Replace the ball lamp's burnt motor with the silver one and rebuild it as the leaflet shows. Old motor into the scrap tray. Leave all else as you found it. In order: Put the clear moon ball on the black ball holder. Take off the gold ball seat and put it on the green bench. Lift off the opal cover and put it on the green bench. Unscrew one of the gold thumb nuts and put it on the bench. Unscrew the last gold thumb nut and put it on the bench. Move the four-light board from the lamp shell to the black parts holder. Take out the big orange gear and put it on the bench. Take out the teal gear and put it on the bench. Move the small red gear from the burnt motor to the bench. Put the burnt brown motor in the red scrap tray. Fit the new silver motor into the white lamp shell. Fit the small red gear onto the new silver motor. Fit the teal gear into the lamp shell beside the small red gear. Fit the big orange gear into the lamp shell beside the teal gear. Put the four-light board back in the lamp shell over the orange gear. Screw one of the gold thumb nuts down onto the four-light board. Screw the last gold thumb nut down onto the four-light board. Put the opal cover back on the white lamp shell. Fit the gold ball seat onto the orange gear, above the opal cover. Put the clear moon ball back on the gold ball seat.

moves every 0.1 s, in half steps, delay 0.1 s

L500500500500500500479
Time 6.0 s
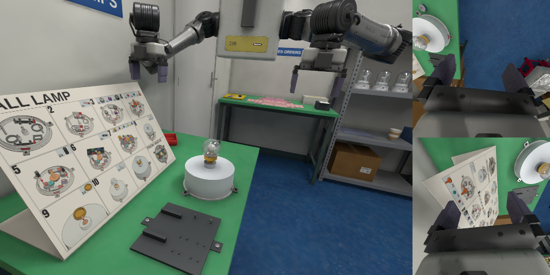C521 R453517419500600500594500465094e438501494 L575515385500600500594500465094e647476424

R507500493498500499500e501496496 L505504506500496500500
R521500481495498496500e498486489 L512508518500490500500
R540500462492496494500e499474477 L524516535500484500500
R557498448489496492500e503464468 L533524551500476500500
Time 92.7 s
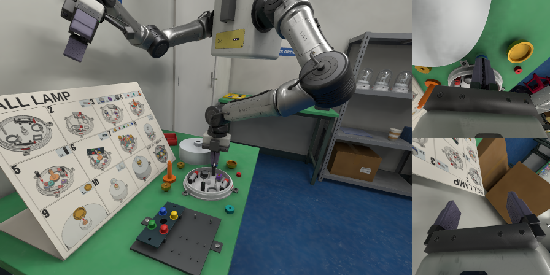C521 R424496375498576435562450440094e444482481 L515586412500600500597500477003e572504367

L498446476
L495446452
L494462434
L493484426e515456479
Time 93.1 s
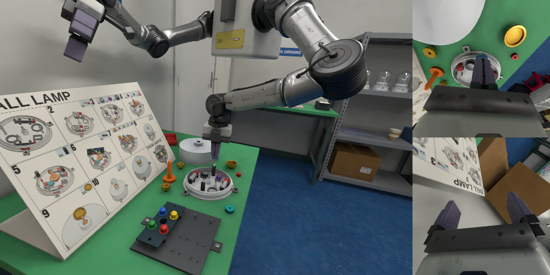C521 R424496375498576435562450440094e444482482 L514575407500600500597500477003e575497363

L493494424
L493496422
L493496422
L493500424
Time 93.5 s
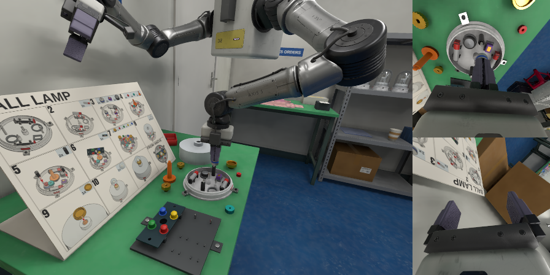C521 R424496375498576435562450440094e444482482 L513573391500600500597500477003e578489359

L496520430
L494544442
L496552466
L499546488
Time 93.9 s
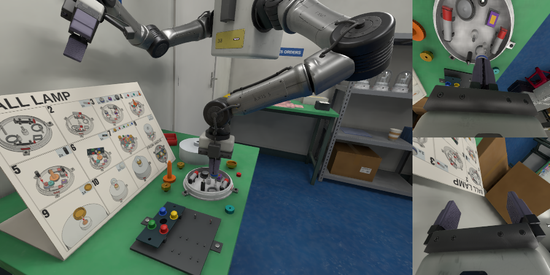C521 R424496375498576435562450440094e444482481 L512577376500600500597500477003e578488359

L502532500
L500520502
L500510500
hold
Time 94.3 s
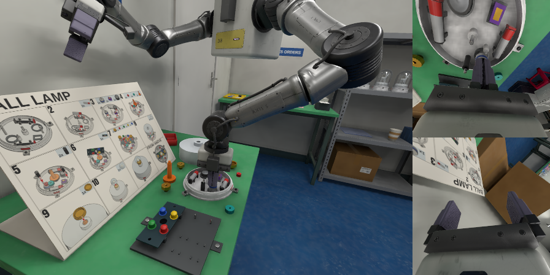C521 R424496375498576435562450440094e444482481 L511585375500600500597500477003e576491360

L500500500
hold
hold
L500502500
L500506500
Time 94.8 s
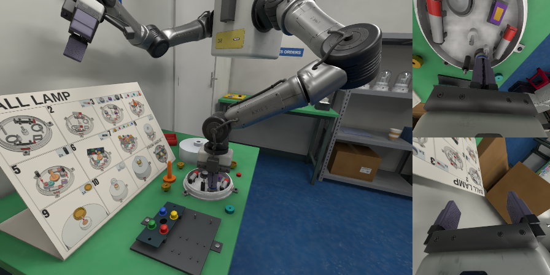C521 R424496375498576435562450440094e444482481 L511585375500600500597500477003e576492360

L500506502
L500506502
L500504500
hold
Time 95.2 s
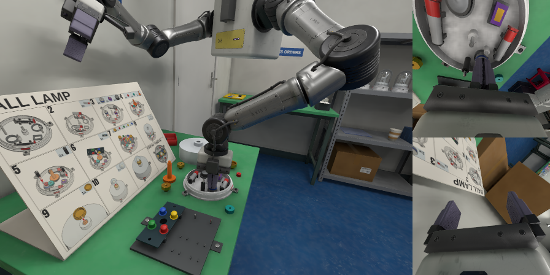C521 R424496375498576435562450440094e444482481 L511586375500600500597500477003e576492361

hold
L504510502
L508520503
L510526505
L512530507500500500500e496508502
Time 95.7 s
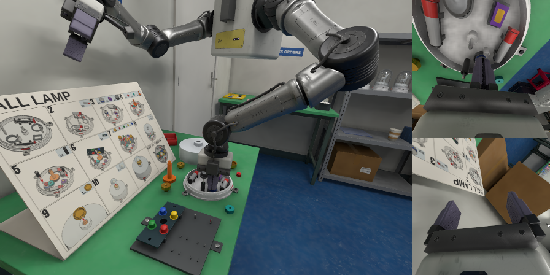C521 R424496375498576435562450440094e444482481 L512588375500600500597500477003e576493361

L514534507
hold
L508522503
L502508502500500498511
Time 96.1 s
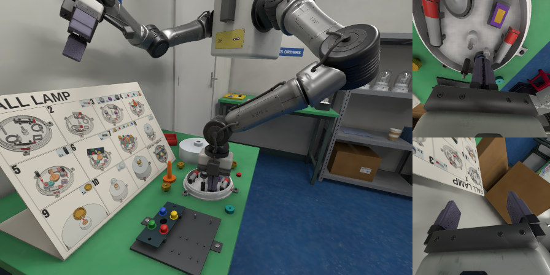C521 R423496374498576435562450440094e444482481 L512588375499600500597501477003e576492361

L500502500
L498500498
hold
hold
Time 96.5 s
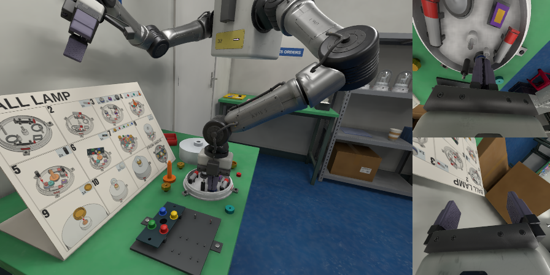C521 R424496375498576435562450440094e444482481 L512588375500600500597501477006e576493360

hold
hold
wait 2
L500488500
L500474500
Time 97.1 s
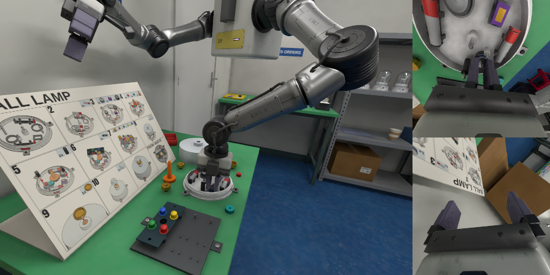C521 R424496375498576435562450440094e444482481 L511588375499600500597501477014e575493360

L500462500
L504454504500498498514
L519450519500490498500
L538456538500482500500
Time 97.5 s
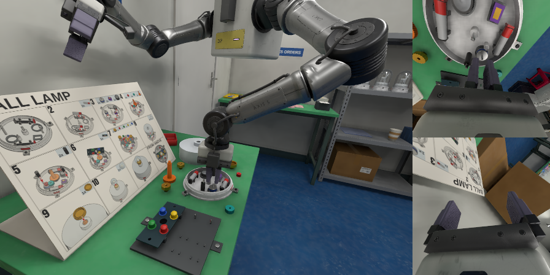C521 R424496375498576435562450440094e444482481 L511580375500600500597500477014e578489359

L558492556500476500500
L566528568500472500500
L569548572502470500500
L568548568502470500500e525518514
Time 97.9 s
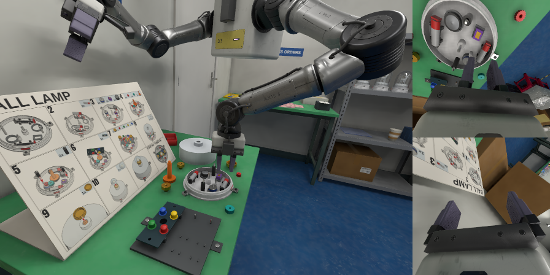C521 R424496375498576435562450440094e444482481 L522578386500600500600500494028e586487360

L560542558500474500500e517520515
L547532547500480500500
L530522532500486500500
L517512517500492500500
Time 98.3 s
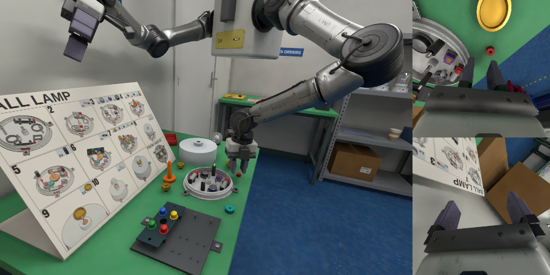C521 R424496375498576435562450440094e444482481 L535586399500600500599500513028e590491363

L507506508
hold
hold
hold
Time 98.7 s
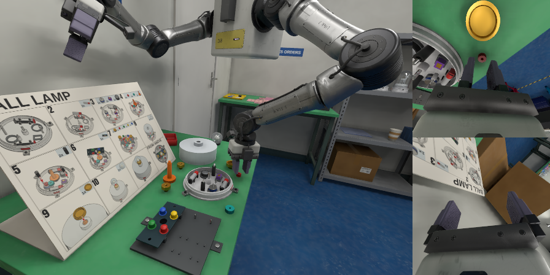C521 R424496375498576435562450440094e444482481 L537588401500600500599500516028e591492364

L500514500
L500528502
L500526504
L500514500500500500472
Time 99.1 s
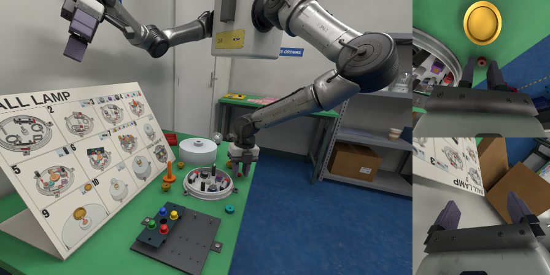C521 R424496375498576435562450440094e444482481 L537591401500600500599500516028e590494365

L500506498
hold
hold
hold
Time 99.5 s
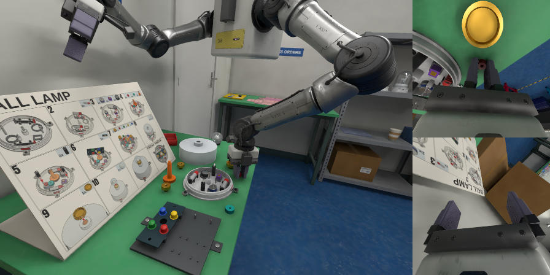C521 R424496375498576435562450440094e444482481 L537593401500600500599500516015e590495365

hold
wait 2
L500492500
L498482498
L489468489
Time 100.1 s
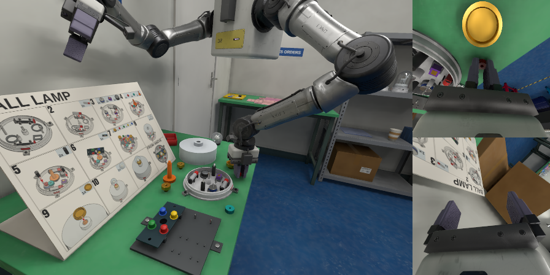C521 R424496375498576435562450440094e444482481 L537592401500600500599500516013e590495365

L479458477
L461460458
L446468443
L440472438
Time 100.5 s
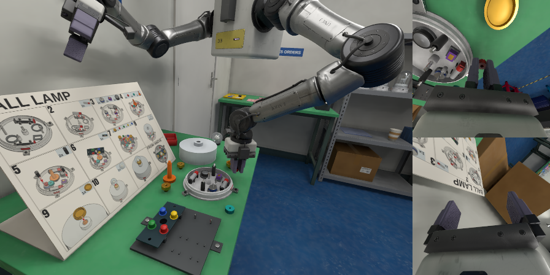C521 R424496375498576435562450440094e444482481 L531584395500600500599500516013e590490363

L440472438e471486486
L442472440e471486486
L442474440
L453498449
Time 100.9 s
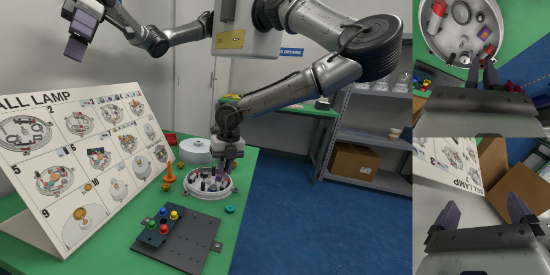C521 R424496375498576435562450440094e444482481 L518578381500600500599500516013e584487360

L463524460
L479530479
L493524492
L502516500
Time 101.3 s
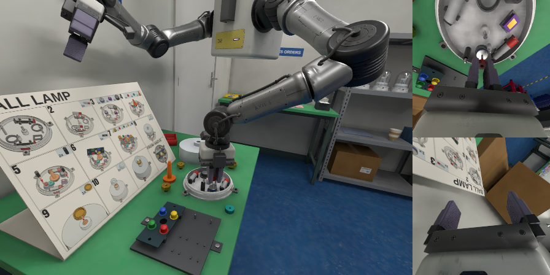C521 R424496375498576435562450440094e444482481 L512582374500600500599500516013e579490360

L502510502
hold
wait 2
L500502500
L500506500
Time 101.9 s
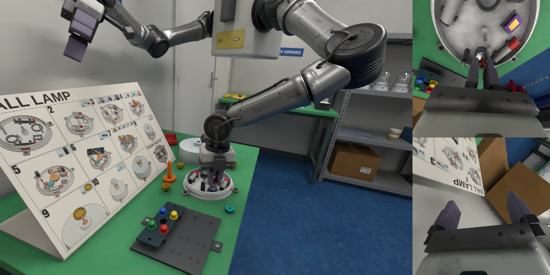C521 R424496375498576435562450440094e444482481 L512584374500600500599500516013e578491360

L500508500
L500508500
L500506500
hold
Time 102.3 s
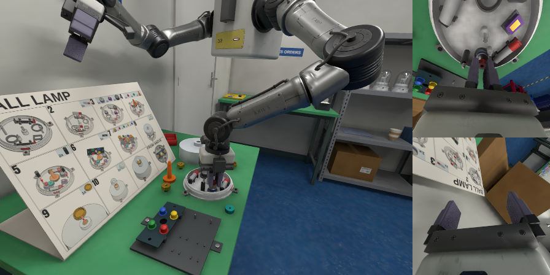C521 R424496375498576435562450440094e444482481 L512585374500600500599500516013e578492361

hold
L502510502
L504518502
L506522504
L508522505
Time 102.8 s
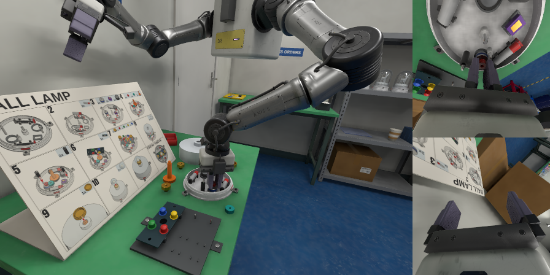C521 R424496375498576435562450440094e444482481 L512587374500600500599500516013e578493361

L510524505
L512528507
L514532507
L514530507
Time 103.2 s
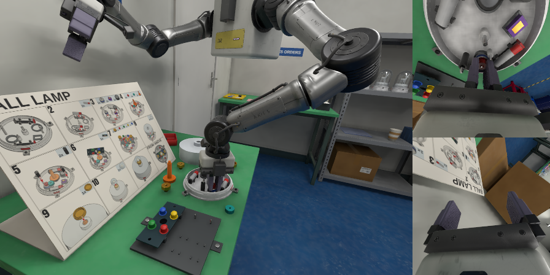C521 R424496374498576435562450440094e444482481 L512588374499600501599501516013e578494361

L508520505
L502508502498498496510
L500502500498498496508
L500500500
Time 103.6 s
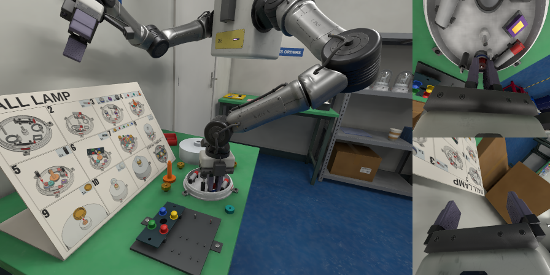C521 R424496375498576435562450440094e444482481 L512588374499600500599501517013e578494361

L500498500500500500500
hold
hold
L498500500
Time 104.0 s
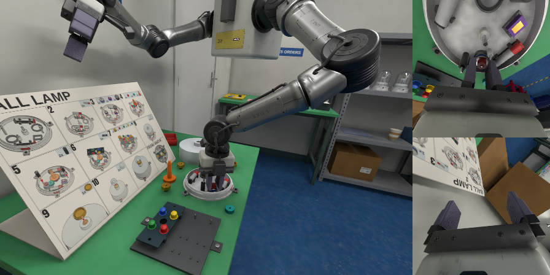C521 R424496375498576435562450440094e444482481 L512587374500600500599500517021e577494361

hold
hold
hold
L500490500
L500476500
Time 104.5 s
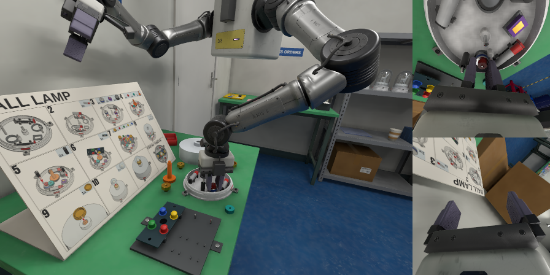C521 R424496375498576435562450440094e444482481 L512587374500600500599500517021e577494361

L500462498
L504454496500504500515e511468487
L519452477500528500500
L533462454500554500500
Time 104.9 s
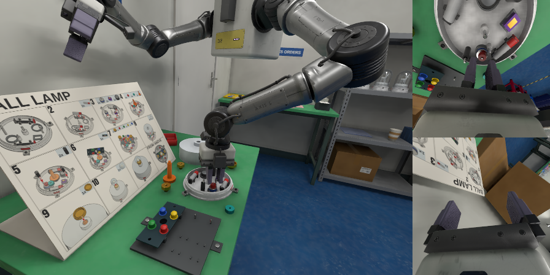C521 R424496375498576435562450440094e444482481 L512580374500600500599500516021e579489360

L540504443500570500500
L539548445500574500500
L531560458500568500500
L526548466500554500500
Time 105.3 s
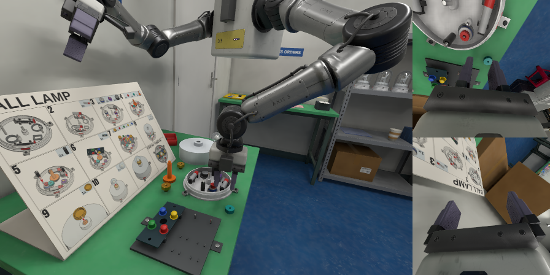C521 R424496375498576435562450440094e444482481 L520580363500600500595500470036e584484358

L516532475500536500500
L509518485500522500500
L504508494
hold
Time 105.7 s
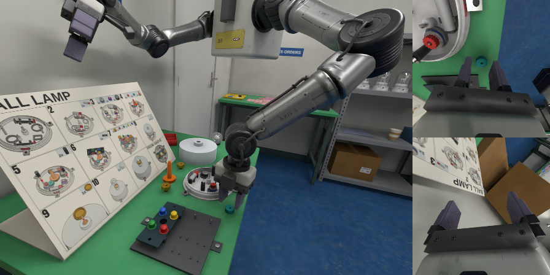C521 R424496375498576435562450440094e444482481 L524588358500600500582500443036e583485359

hold
L500500500
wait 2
L500516500
L500528500
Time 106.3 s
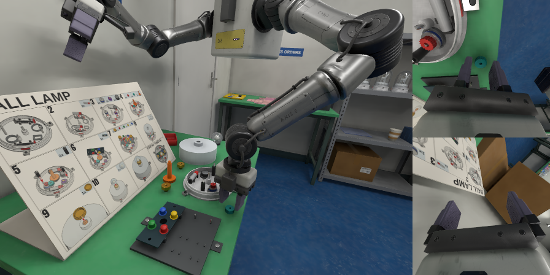C521 R424496375498576435562450440094e444482481 L524588358500600500582500442036e583486359

L500526502
L500514500498500500483
L500506500
L500502500
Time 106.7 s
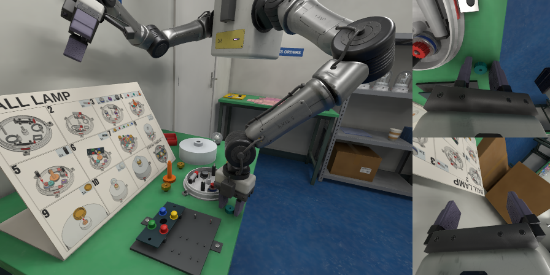C521 R424496375498576435562450440094e444482481 L524593358500600499582500442036e581489360

hold
L500500500
hold
hold
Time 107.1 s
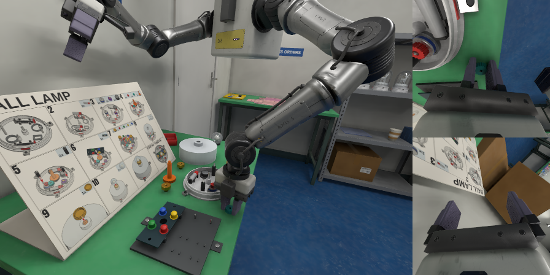C521 R424496375498576435562450440094e444482481 L524593358500600499582500443023e581489360

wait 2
L500492500
L498482502
L495468512
L492458527502500498500e505476492
L483454547
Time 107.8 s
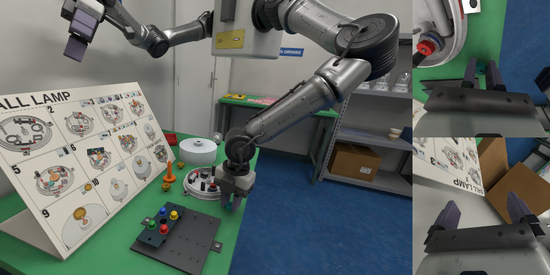C521 R424496375498576435562450440094e444482481 L523590359500600499582500443023e583487359

L476456562
L473460572
L473466572
L476492562
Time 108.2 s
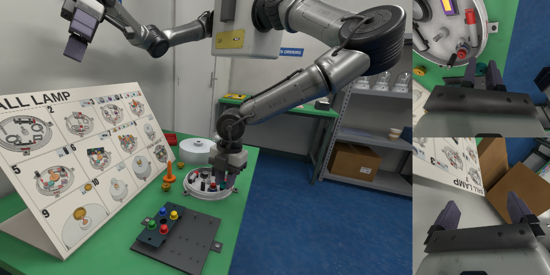C521 R424496375498576435562450440094e444482481 L520581369501600500582500442023e582484358

L481518549
L490528531500502500500
L497524510
L500516500
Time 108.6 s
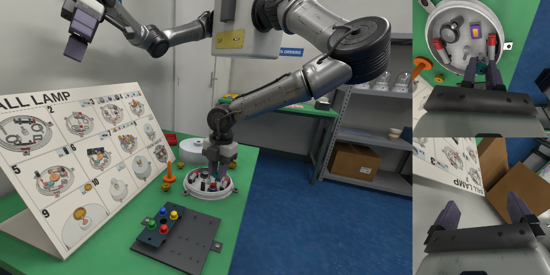C521 R424496375498576435562450440094e444482481 L515581382501600500581500442023e579489359

L500510498
hold
hold
hold
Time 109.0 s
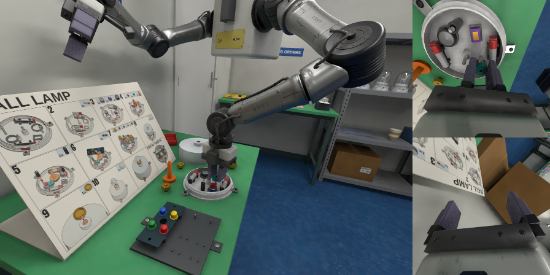C521 R424496375498576435562450440094e444482481 L515584382500600500581500442023e578491360

L500502500
L500506500
L500510500
L500510500
L502510500
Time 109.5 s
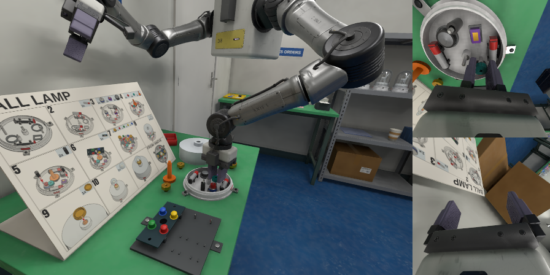C521 R424496375498576435562450440094e444482481 L515585382500600500581500442023e578491360

L500510500
L500510500
L500508500
L500506500500500502510
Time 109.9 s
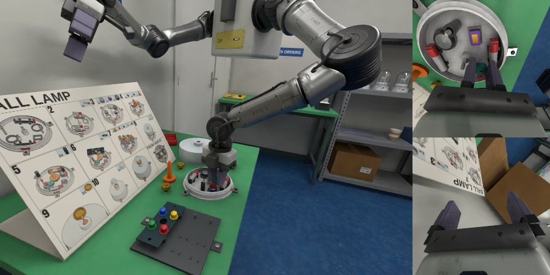C521 R424496375498576435562450440094e444482481 L515587382500600500581500442023e577492361

L500502500500500502507
L500500500
hold
hold
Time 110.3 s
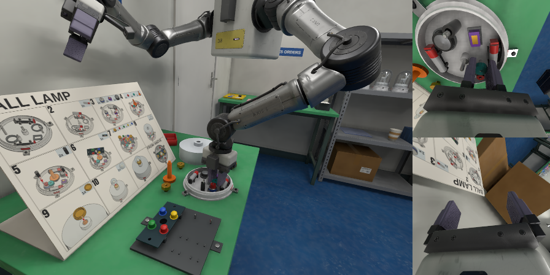C521 R424496375498576435562450440094e444482481 L515588382500600500581500442024e577493361

hold
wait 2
L500490500
L500480500
L500470500e503478490
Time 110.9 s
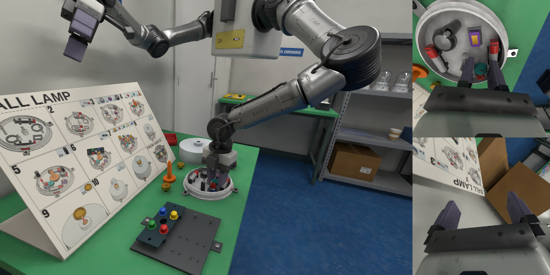C521 R424496375498576435562450440094e444482481 L515587382500600500581500442030e578492361

L496462500500498500500
L478450503500494500500
L457446511500488498500
L423462517500484500500
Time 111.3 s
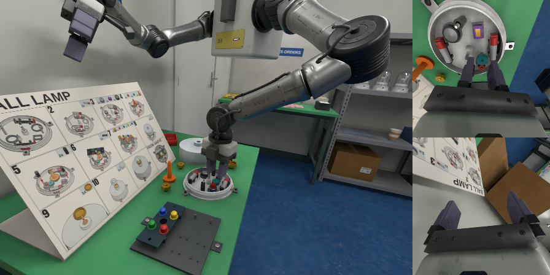C521 R424496375498576435562450440094e444482481 L513579382500600500582500443030e578488359

L399484523500482500500
L387496525500480500500
L392498527500480500500
L407496522500482500500
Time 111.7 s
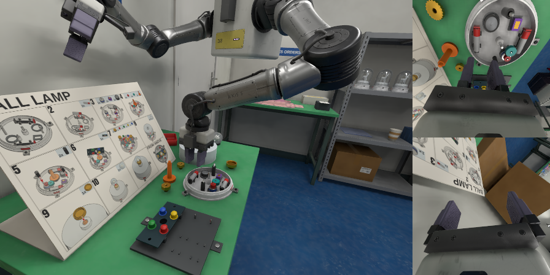C521 R424496375498576435562450440094e444482481 L494574386500600500589500455030e564494361

L425498517500486500500
L450498509500492500500e455508511
L474500506500496500500
L490500501
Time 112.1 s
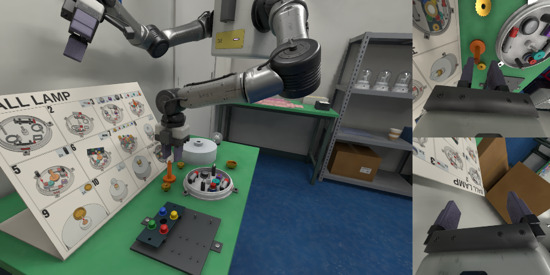C521 R424496375498576435562450440094e444482481 L477573390500600500593500464030e550499365

L496500502
hold
hold
hold
